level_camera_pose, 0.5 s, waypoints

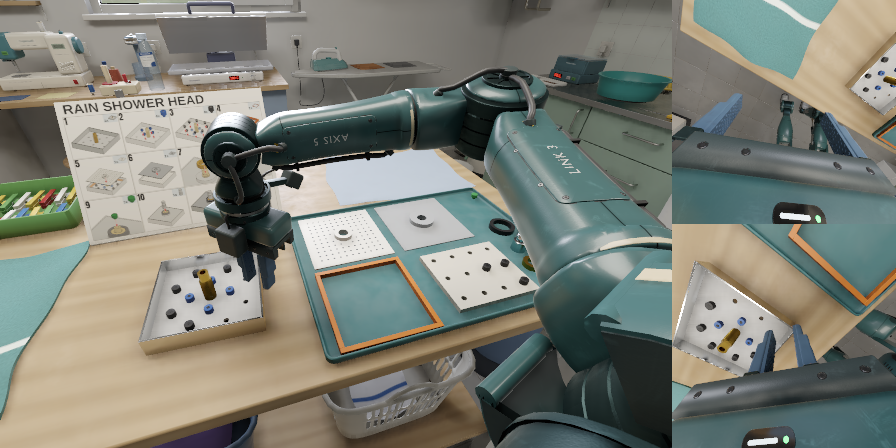R -118 346 344, -1 100 1, 90 1 -44, 25. L -457 189 146, 0 100 0, 82 0 57, 110. Base. Head -35 36. Camera 442, 0 59 81, 100 0 0
R471587336499600501590501456025 L386547286500600500582500557110 B500500500 E500500

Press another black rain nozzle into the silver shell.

R519586348500600501588501453025
